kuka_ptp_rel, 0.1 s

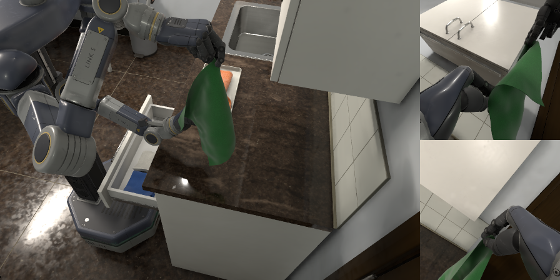R joints 34 105 -48 99 49 -89 51, 557 -112 1352, 57 5 -82, 82 6 57, 0, tips 15 42 124, 24 49 125, 6 53 124, -10 43 56, -22 41 51. L joints 92 -59 -80 73 131 -56 -131, 550 -96 1131, 84 -47 27, -21 -74 -64, 0, tips 16 -41 126, 24 -49 125, 8 -51 126, -10 -43 56, -22 -42 51. Torso joints 603. Base. Camera 658 -655 1761, -11 61 -79, 97 23 3

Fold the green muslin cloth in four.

R: PTP_REL {A1 -0.28, A2 -0.01, A3 -0.27, A4 1.06, A5 -0.24, A6 -0.69, A7 1.04}
L: PTP_REL {A1 -1.14, A2 1.86, A3 -0.80, A4 1.81, A5 1.61, A6 1.48, A7 0.99}
L: GRIP(0.5)
SET_torso({t1 2.2})
